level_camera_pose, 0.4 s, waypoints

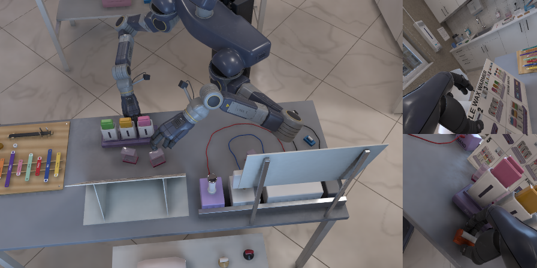R -309 1504 1090, 0 100 0, 31 0 -95, 20, tips 15 27 124, 25 61 126, 5 63 125, -9 40 60, -21 39 54. L -138 1156 742, -33 94 -7, 75 31 59, 62, tips 15 -8 124, 24 -85 126, 6 -85 125, -10 -40 66, -22 -39 60. Base. Camera 1520, -1 83 56, 100 1 0
R423876522500600500531500405020t500500500i500500500m500500500r500500500l500500500 L465789435467594493575531559062t500500500i500500500m500500500r500500500l500500500 B500500500

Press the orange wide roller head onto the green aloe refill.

R423870522500600500530500405005t503529489i496483494m500487494r500500497l500501498 Lt500501500
